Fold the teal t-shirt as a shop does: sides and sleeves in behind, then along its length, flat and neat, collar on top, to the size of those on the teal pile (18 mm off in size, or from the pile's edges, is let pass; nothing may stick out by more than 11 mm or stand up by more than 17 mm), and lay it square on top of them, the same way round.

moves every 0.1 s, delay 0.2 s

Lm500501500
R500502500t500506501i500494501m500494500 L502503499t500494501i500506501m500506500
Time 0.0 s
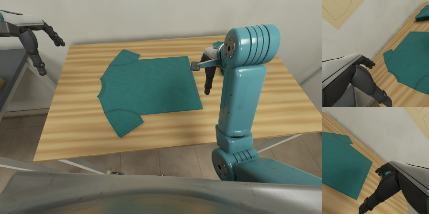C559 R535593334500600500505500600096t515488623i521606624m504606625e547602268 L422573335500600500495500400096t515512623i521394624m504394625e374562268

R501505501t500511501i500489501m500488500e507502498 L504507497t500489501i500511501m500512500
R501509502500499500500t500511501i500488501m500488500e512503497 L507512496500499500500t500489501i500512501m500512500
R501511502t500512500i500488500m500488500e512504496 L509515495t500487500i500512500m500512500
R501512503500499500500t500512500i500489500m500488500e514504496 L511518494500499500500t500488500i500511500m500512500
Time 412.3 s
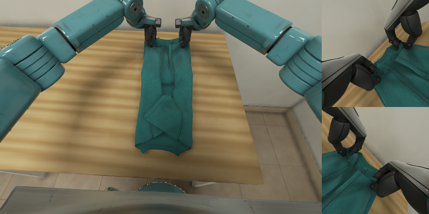C559 R522600382492600496487503599001t517544620i521560624m504560623e573552302 L489600384507600495476496403003t517457620i521440624m504439624e432556308

R501505497501500500500t498488504i500502501m500503502 L498505497501500501500t498512504i500498501m500499501
R501505496t499491503 L498505497t499507502i500499500
Rt499499501i500496499m500499500 L498505497500500500500t499500501i500504499m500502500
R501506497t501511496i500488496m500495498 L499506497t500491497i500510497m500505498
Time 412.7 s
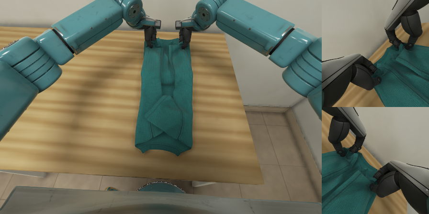C559 R522600381492600498487501599005t516541621i521561625m504561624e575552301 L489600383507600497476498403006t517459622i521438625m504438625e430557307

R501505497t502523490i499481493m500490496 L499505497t501482492i499516494m500508496
R501505497t504528485i499478490m500489495 L499505497t503472485i499523490m501512495
R501504498m500491496 L499505498t504472484i499524489m501512495
R501505498t504527484i499476489m501492496 L499505498
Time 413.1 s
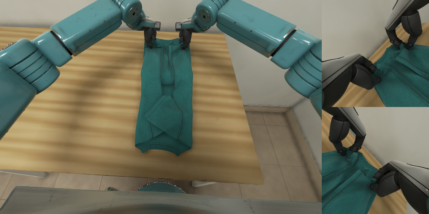C559 R522600380493600498487501599000t517544621i521559624m504559624e576553301 L489600382507600498476500403003t516457621i521439625m504439624e429558307

R501505498t503527484m501493497 L499505497t503472484i497524489m500512495
Ri498475489 Li500525489
Rm500493498 Lm500512495
R500504499t503527484m500493497 Lt505472484
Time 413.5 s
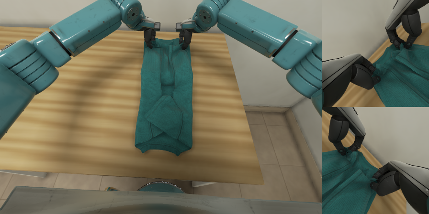C559 R522600380493600499487500599000t517546620i523560625m505554622e577553301 L488600381507600498476500403001t515456621i518439625m505440624e428558307

Rt503528484i496475488 Lt504471483i499526488
Rm500493497 Lm501512494
Ri496474488
Rt504528484
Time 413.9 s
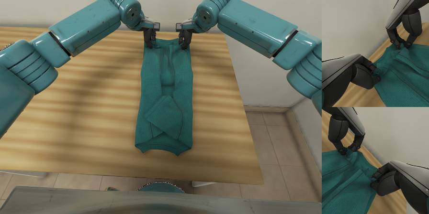C559 R522600379493600499487500599000t517546620i523559625m504553622e577553301 L488600381507600498476500403000t517456621i521439625m504441624e428558307

hold
Rt504529483i498472487
Rm501493496
hold
R501504500 L500504499
R502502499500501499500 L500502498
R502499498 L499500497500499501500
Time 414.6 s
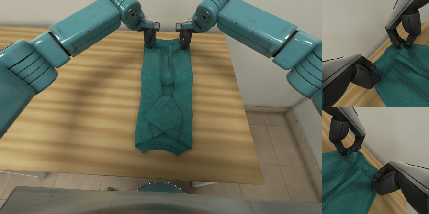C559 R522600379492600499486500599000t516546621i521560626m504552622e577553301 L488600381507600498476500403001t516456621i520439625m505441624e428558307

R501496497m501492496 L499497496
R500493496501500500500 L500494496501500500500
R500491495 L500491495
R500491494i498471486 L500490494i499526488
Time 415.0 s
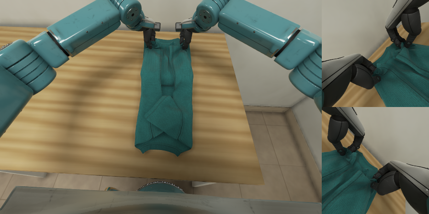C559 R522598378493600499487500599000t516546621i521560626m504552622e578553300 L488599380507600498477500403001t516456621i520440625m505441624e427558306

R500491493t505530482 L499490494
R500492493501500500500i498471486 L499491493501500500500
R499492493 L500492492m500512495
R499493492 L500493492
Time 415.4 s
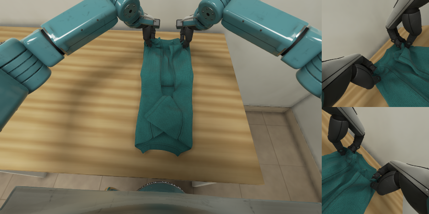C559 R522594375493600500487499599000t516546621i523559626m504552622e581552300 L488595377507600499477501403001t517456621i522440625m505441624e425557306

R500493493 L500494493t503470483
R500495494 L500495494i498526488m500513494
R500496495500500499500 L499496495
R500498497 L499497497i498527487
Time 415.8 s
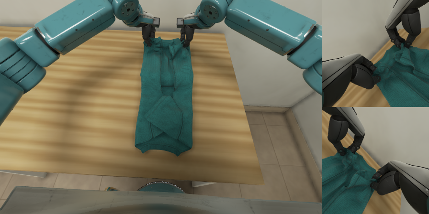C559 R522591372493600501487498599000t516546621i522559626m504552623e583551299 L488592374507600500477502403000t517456621i522440625m505441625e422556306

R500499499 Lt504469482
hold
hold
L500501500501500500500
hold
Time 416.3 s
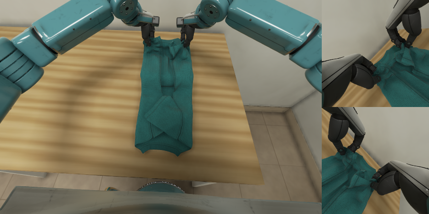C559 R522590371494600501487498599000t516546621i522559626m504552623e584550299 L488591373507600500477501403000t517456622i521440625m505442625e421556305

R500500499 L500500499
R500498498 L500497498
R500496496501500500500 L500495496
R500494494 L500494495501500500500
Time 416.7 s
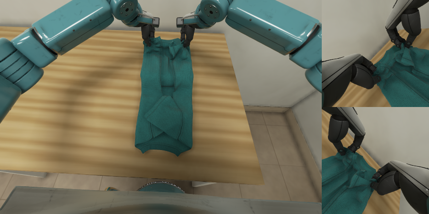C559 R522590371494600501487498599000t516546621i522559626m504552623e584550299 L488591373507600501477502403000t517456622i521440625m505442625e421556305

R501493493 L500493494
R500492493501500501500 L499492493
R500492492 L499492492501500500500
R500491491 L499491491
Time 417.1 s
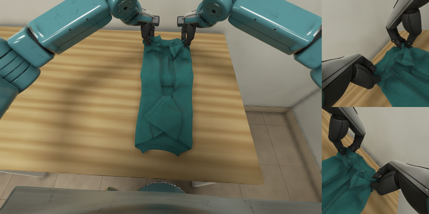C559 R522588369493600502487497599000t516546621i522559626m504552623e586550298 L488588370507600502477503403000t517456622i521440625m505442625e420556305

R500490490501499500500 L500490490501500500500
R499490489 L500489489501500500500
R500490488501500500500 L499489488501500500500
R500489487e507493498 L499489487501500500500
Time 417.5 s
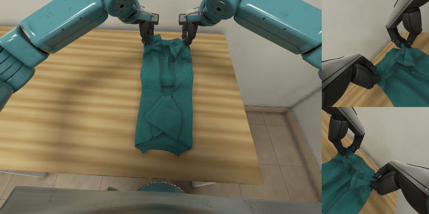C559 R522584365493600504486495599000t516546621i522559626m504552623e589549297 L487584366507600504477505403000t517456622i521440625m505442625e417555305

R500488486501500500500e507492498 L499489486501500500500
R500488486501500500500 L499489486501500500500
R500489486501500500500 L499489486502500500500e492494499
R499489486502500500500 L500489485
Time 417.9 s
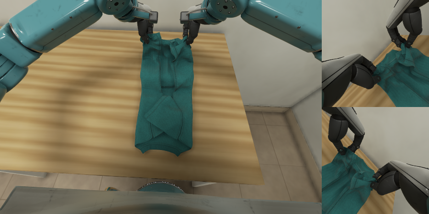C559 R522579359493600506486493599000t516546621i522559626m504552623e591546296 L487579361507600506477507403000t517456622i521440625m505442625e415554304

R499488485502500500500 L500489485501500500500
R500488485502500500500 L499488485502500500500
R500489485502500499500 L499489485503500500500
R499490485502500499500 L500489485
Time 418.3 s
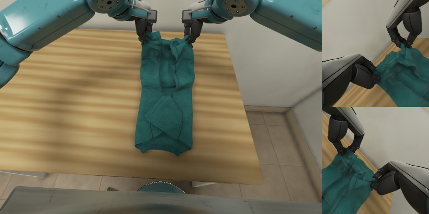C559 R522573353493599509487490599000t516546621i522559626m504552623e594544295 L487574354507599508477510403000t517456622i521440625m505442625e412552304

R499490486502500500500 L500490486502500500500
R500491486502500500500 L499491486502500500500
R500492486502500500500 L499492486502500500500
R499493487502500500500 L499493487502500500500
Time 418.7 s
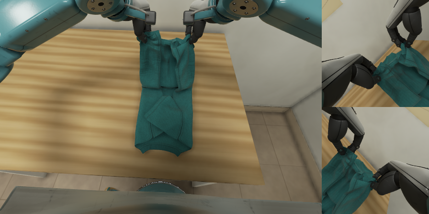C559 R521569346493599512487487598000t516546621i522559626m504552623e596543294 L487569348507599512477514404000t517456622i521440625m505442625e410550303

R499493488502500500500 L500494488502501500500
R500494488502500499500e504494498 L500495488502501500500
R500495489502500499500 L500495489502500500500
R500496490502500500500 L500496490502500500500
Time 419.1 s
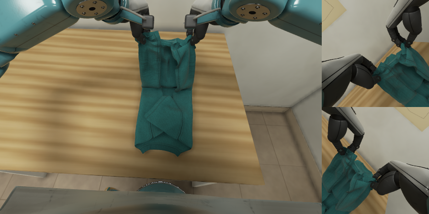C559 R521566341493599516487483598000t516546621i522559626m504552623e597542294 L486566343508598516476517404000t517456622i521440625m505442625e409550303

R500498492502500500500 L499497492502500500500
R500498493 L500497493
R499498495501500500500 L500498495501500500500
R500499497 L500499497
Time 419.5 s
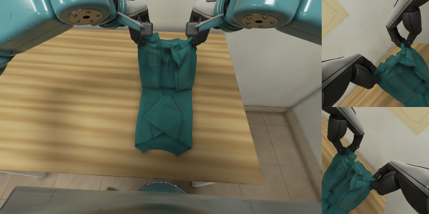C559 R521565337494598519487480597000t516546621i522559626m504552622e598541293 L486565339508598519476520405000t517456622i521440625m505442625e408550303

R500500499
hold
hold
hold
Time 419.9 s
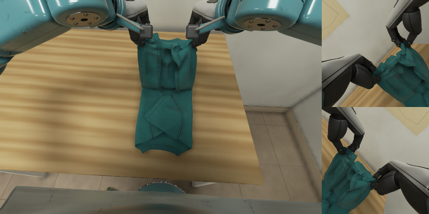C559 R521564336493598520487480597000t516546621i522559626m504552622e598541293 L486564338508598519476521405000t517456622i521440625m505442625e408549303

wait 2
R500498499 L500498498
R500496497 L500496497
R499494494501500500500 L499494495501500500500
R499494493 L499494493
R499496491502500499500 L499496492501499499500
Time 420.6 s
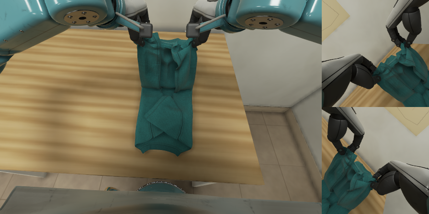C559 R521563335494598520487479597000t516546621i522559626m504552622e598540293 L486563337508598519476521405000t517456622i521440625m505442625e408549303

R500498490502500499500 L500498491502499499500
R500500490502500500500 L500499490502500500500
R500500490502500500500 L499501489502500500500
R499502490503500500500 L499502489503500500500
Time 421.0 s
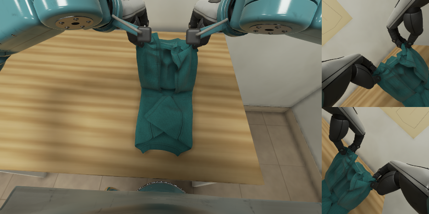C559 R521561331494597523486477596000t516546621i522559626m504552622e598539293 L486562333509597522477523405000t517456622i521440625m505442625e408548303

R499503490 L499503490e498499500
R500503492502500500500 L500503492502500500500
R500502494 L500503494
R500502496
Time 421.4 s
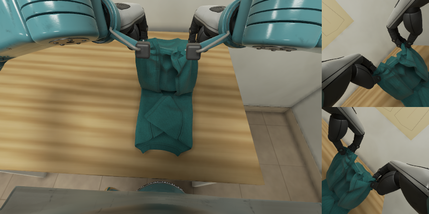C559 R520562327494596526486473595000t516546621i522559626m504552622e598540293 L486562329509596525477527406000t517456622i521440625m505442625e408548302

hold
L500500500
hold
hold
hold
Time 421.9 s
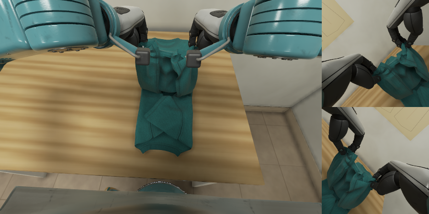C559 R520563326494596527486472595000t516546621i522559626m504552622e598540293 L486563328509596526477527407000t517456622i521440625m505441625e408549302

hold
R500500501 L500500501
R500500502 L500500502 B499500500
R500500503 L500500502 B498500500
R500500503 L500500503 B496500500
R500500504 L500500504 B495500500
R500500505e501496499 L500500505 B495500500
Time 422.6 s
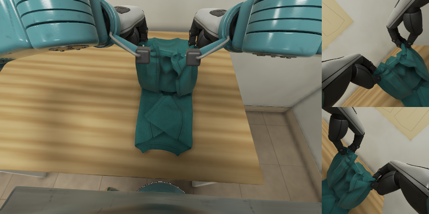C559 R520563327494596527486473595000t516546621i522559626m504552622e598540293 L486563328509596526477527407000t517456622i521440625m505441625e408549302

R501500506 L500500507 B494500500
R501499508 L500500508 B493500500
R501499508 L501500508501500500500 B492501500
R500500509 L501499509 B491501500
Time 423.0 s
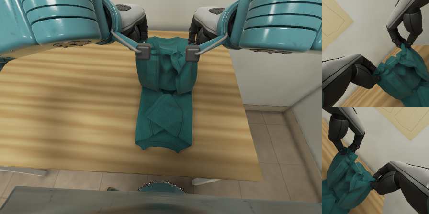C559 R521563329494596527486473595000t516546621i522559626m504552622e599540293 L486563331509596526477527407000t517456622i521440625m505441625e407549302

R500500510 L500500510 B491500500
R501500511 L501500510 B490500500
R502500512 L501500512 B489500500
R501500512 L501500512 B488500500
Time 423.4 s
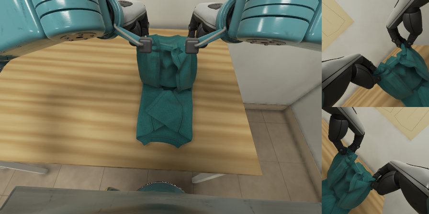C559 R521563332494596527486473595000t516546621i522559626m504552622e599540292 L486563334509596527477528407000t517456622i521440625m505441625e407549302

R500499513 L501499513 B487500500
R501500514 L501500514 B487501500
R501500514 L500500514 B486501500
R501500515 L500500515 B486500500
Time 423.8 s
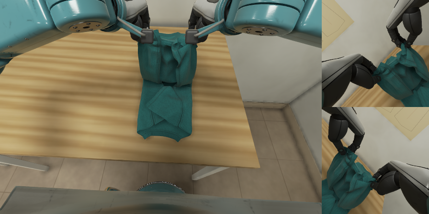C559 R521563338494596527486473595000t516546621i522559626m504552622e599540293 L487563340508596526477528407000t517456622i521440625m505441625e408549302

R501500515 L501499515 B485500500
R501500516 L502499516 B485501500
R501500516 L501500517 B484501500
R501500517 L500500517 B484500500
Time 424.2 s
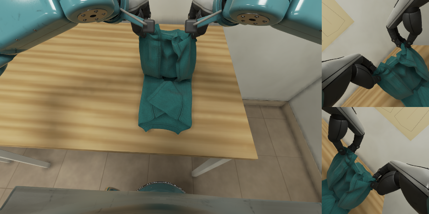C559 R522563345494596527486473595000t516546621i522559626m504552622e598541293 L487563347508596526477528407000t517456622i521440625m505441625e408549303

R502500517e497497502 L501500516e502496502 B484500500
R502500517 L502500517 B484500500
R500499518 L500500518 B484501500
R501499518 L500499518 B483501500
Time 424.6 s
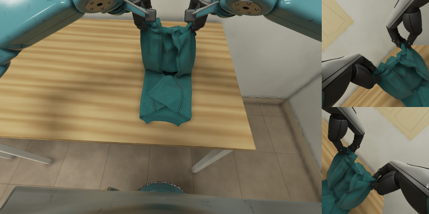C559 R522563352494596527486473595000t516546621i522559626m504552622e597541294 L487563354509596527477528407000t517456622i521440625m505441625e410549303

R501500517 L501499517 B483501500
R501500517501500500500 L502500517 B483500500
R502500518 L501500518 B484500499
R501500518 L501500517 B484500499
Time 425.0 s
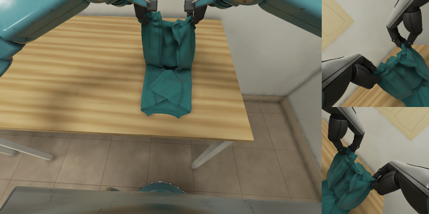C559 R522563359494596526486473595000t516546621i522559626m504552622e595540294 L488563361509596526477528407000t517456622i521440625m505441625e412548303

R501500517 L501500517 B484501500
R501500516 L501500516 B484501500
R501500516 L500500516 B484500500
R501500516 L501500516 B484500500
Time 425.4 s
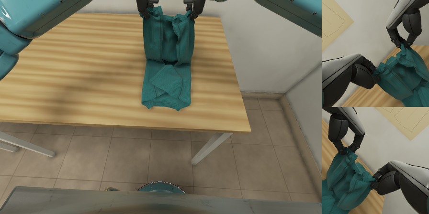C559 R523563367494596527486472595000t516546621i522559626m504552622e592541296 L488563369509596526477528407000t517456622i521440625m505441625e415547305

R502499516e494495503 L502500516 B485500500
R500499515 L500500515 B486501500
R501500515 L500500514 B486501500
R501501514 L501500514 B487500500
